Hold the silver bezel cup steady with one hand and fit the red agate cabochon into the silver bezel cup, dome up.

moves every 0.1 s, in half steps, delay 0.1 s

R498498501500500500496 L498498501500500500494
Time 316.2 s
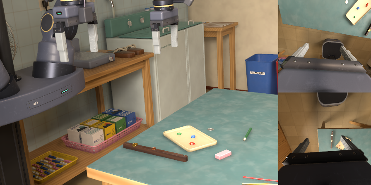C517 R462551503500600500553500585110e387468512 L522566577500600500447500415110e471474627

R501502502499506498500 L499502492
R502510506500514494487 L497510477500502500480
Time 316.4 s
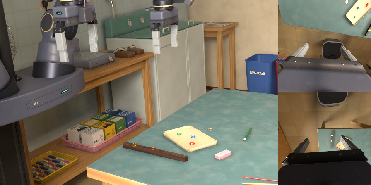C517 R462551503500600500553500585110e387468512 L522566577500600500447500415110e471474627

R506522508500528489500 L496522454499504498500
R510532509499544483489 L498530432499504498462
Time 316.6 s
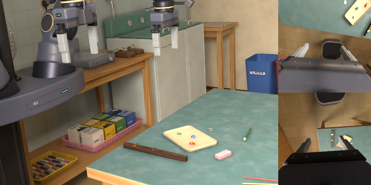C517 R463553504504600500562498579097e387468512 L521568572500600500446500416096e473476624

R515540511502556478500 L497542410499506498500
R517546515505562474488 L498548395497508499472
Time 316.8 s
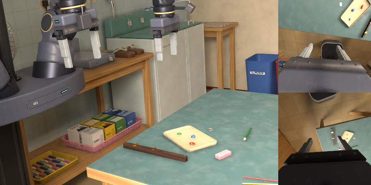C517 R464557504509600498572494569086e387468513 L522571565500600500445500416074e475477620

R518550517508568473500 L498552386497510497500
R520550516510568472489 L498552386497508497476
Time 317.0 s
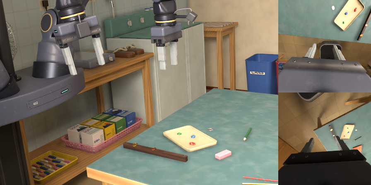C517 R467563506520598497588483544074e386467514 L522578550501600499442500419053e479484608

R520550518514568470500 L497554384498508496500
R518548517516566472488 L499552388498508496482
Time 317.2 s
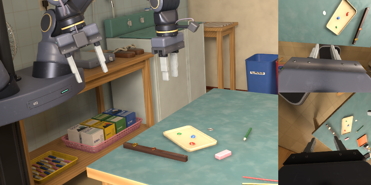C517 R469569508530595495594472520063e388467516 L521584538502600499440500420034e481491598

R518548517522566469500 L498556386497510497500
R520548518524564469489 L502560391497510497500
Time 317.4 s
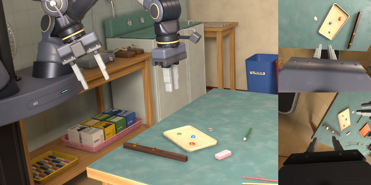C517 R471575509539592494592461494051e391467518 L521590525502600498437500423021e482500588

R520548518526562470500 L510566405497508497500
R520548518530562468488 L518572423497508497500
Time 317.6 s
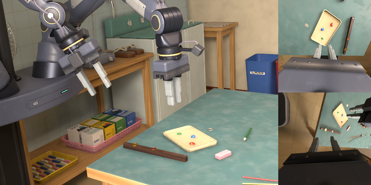C517 R473578511545589493586455476040e393467519 L522596517503600498435500424021e482505583

R521548515532560467500 L523570445
R521546513534558467492 L523562467499504498500
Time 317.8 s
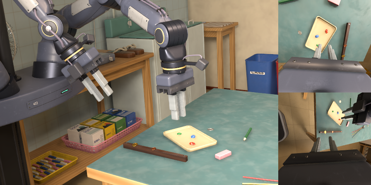C517 R476585513555583492568449447028e404469525 L524605508503600497433500426021e483522573

R524546512536556468500 L520548481
R525546509540554466500e569550469 L515532489
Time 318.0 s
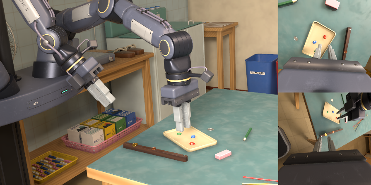C517 R478590514563577490548451428020e411473523 L527611506503600497432500427021e482531570

R527544508544550465500e568560455 L508520494
R530542505544548465500e562568442 L506510498
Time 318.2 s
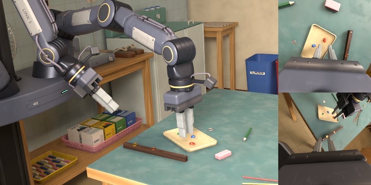C517 R480594514568572489533456416020e415476522 L528613505503600497432500427021e482534569

R533542501548546465500e558580431 L502504499
R536538498548542465500e545588421
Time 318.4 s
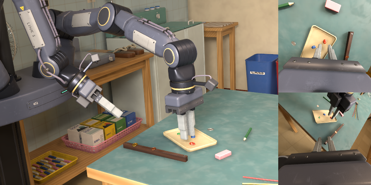C517 R485600514576563487507473404020e424487512 L528614504503600497432500427021e482537568

R533534497543536469500e528590415
R528528495535526475500e510582420
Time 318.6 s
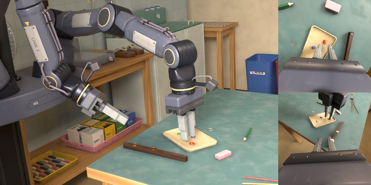C517 R488603514581558487494486401020e426491508 L528614504504600497432500427021e482537568

R519520499522514485500e500562442
R511512500e496536465
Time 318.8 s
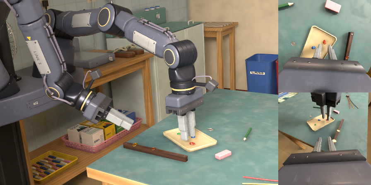C517 R491607514584552486484500401020e428503497 L528614504504600497432500427021e482537569

R505504502501500497500e498516486 L497498503
Re500508494
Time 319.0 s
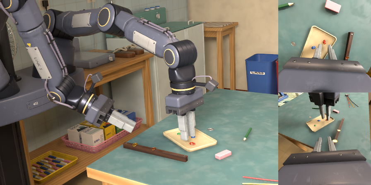C517 R492607513584552486483500401020e427504496 L528614504504600497432500427021e482537569

hold
R498498501
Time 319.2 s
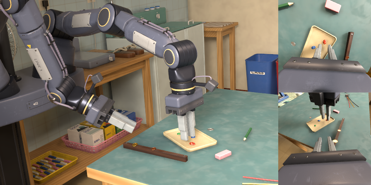C517 R492608514585551486484501401020e427505495 L528614504504600497432500427021e482537569

hold
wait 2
R499498503 L496498506
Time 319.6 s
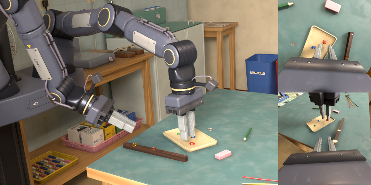C517 R492608513585551486484500401020e427505495 L528614504504600497432500427021e482537569

hold
hold
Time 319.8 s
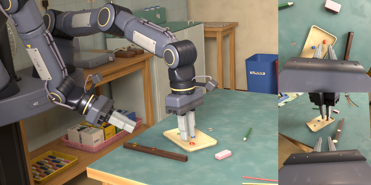C517 R492608514585552486484500401020e427505495 L528614505504600497432500427021e482535569

hold
hold
L497502503
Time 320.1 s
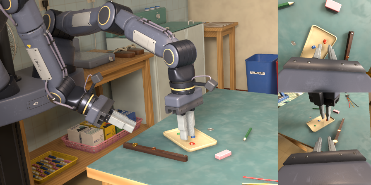C517 R492608514585552486484500401020e427505495 L528614505504600497432500427021e482536569

L497506503
L500508504
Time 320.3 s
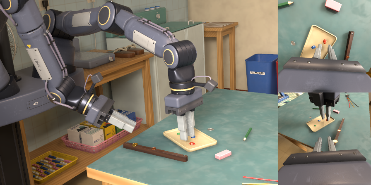C517 R492608514585552486484500401020e427505495 L528615505504600497432500427021e482536569

L500508504
L498508505500502500500
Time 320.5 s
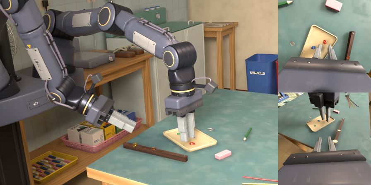C517 R492608514585552486484500401020e427505495 L528616505504600497432500427021e482537569

L497510503
L499510503
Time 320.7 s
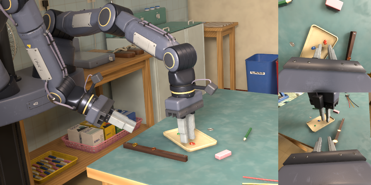C517 R492608514585552486484500401020e427505495 L528617505503600497431500427021e482537569

L499510503
L497508503
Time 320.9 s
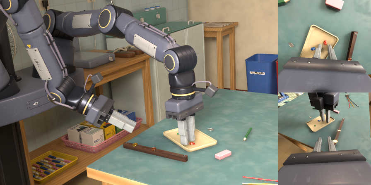C517 R492608514585552486484500401020e427505495 L528618505503600497431500427021e482538569

L497498503
hold
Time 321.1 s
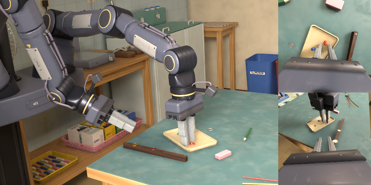C517 R492608514585552486484500401020e427505495 L528618505504600497431500427021e482538569

hold
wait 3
L497498499500500500497
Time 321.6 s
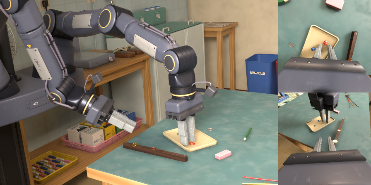C517 R492608514585552486484500401020e427505495 L528618505504600497431500427021e482538569

hold
L497498499
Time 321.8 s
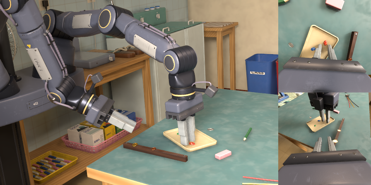C517 R492608514585552486484500401020e427505495 L528618505503600497431500427021e482538569

hold
L499498503499500498497
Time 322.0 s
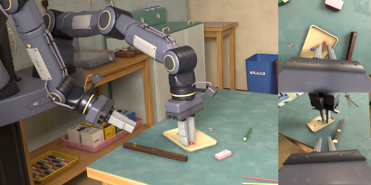C517 R492608514585552486484500401020e427505495 L528618505503600497431500427018e482539568

L499498503
L499498503500500500497
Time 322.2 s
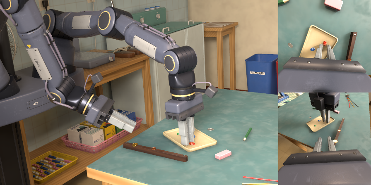C517 R492608514585552486484500401020e427505495 L528618505504600497431500427015e482539568

hold
L497498503498500501497
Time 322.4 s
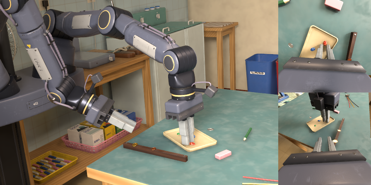C517 R492608514585552486484500401020e427505495 L528618505504600497431500427012e482539568

hold
hold
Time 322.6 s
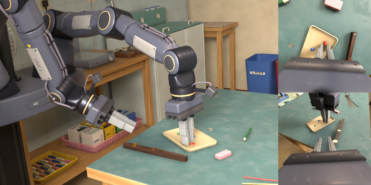C517 R492608514585552486484500401020e427505495 L528618504504600497431500427011e482539568

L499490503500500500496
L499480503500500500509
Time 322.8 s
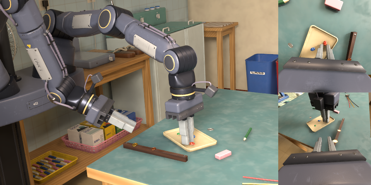C517 R492608514585552486484500401020e427505495 L528618505503600496431500427011e482538569

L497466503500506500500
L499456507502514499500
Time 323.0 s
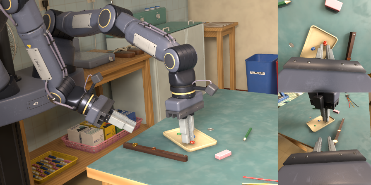C517 R492608514585552486484500401020e427505495 L528616505503600496431500428011e482536569

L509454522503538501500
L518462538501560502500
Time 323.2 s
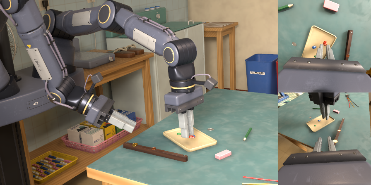C517 R492608514585552486484500401020e427505495 L528612505504600497428500431012e482534569

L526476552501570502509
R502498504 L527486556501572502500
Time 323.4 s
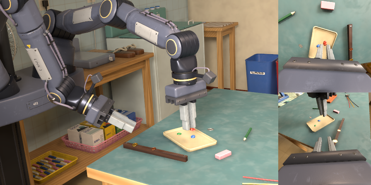C517 R492608514585552486484500401020e427505495 L530608509502600497415500448012e484530573

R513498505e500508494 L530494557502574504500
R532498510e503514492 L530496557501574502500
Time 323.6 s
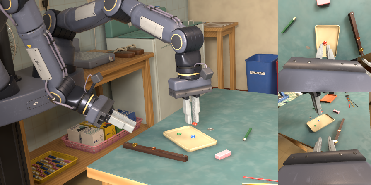C517 R492607514585552486484500401020e427506495 L534606516500600496402499479012e489526579

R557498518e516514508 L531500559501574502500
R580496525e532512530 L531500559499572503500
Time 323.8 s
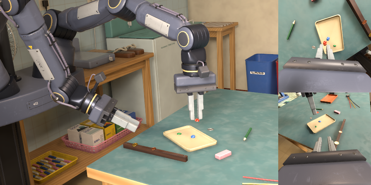C517 R497608515585552486484500401020e429507495 L538606522498600497400498507012e492525583

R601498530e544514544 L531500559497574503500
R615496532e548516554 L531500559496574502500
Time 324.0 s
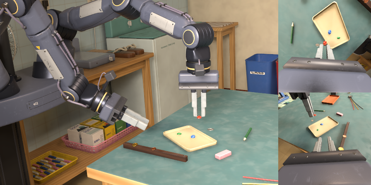C517 R506608518585551486484500401020e433509500 L541607528496600497406497533012e495525588

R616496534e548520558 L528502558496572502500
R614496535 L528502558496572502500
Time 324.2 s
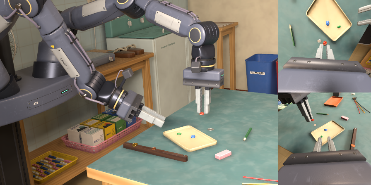C517 R516607520585551486484500401020e436509503 L544607532495600497415497552012e496525590

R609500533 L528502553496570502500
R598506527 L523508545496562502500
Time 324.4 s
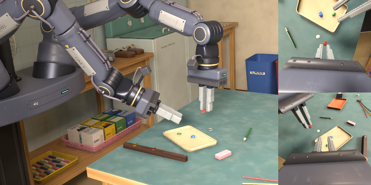C517 R529607524585552486484500401020e441512509 L547607539493600497431498573012e499525594

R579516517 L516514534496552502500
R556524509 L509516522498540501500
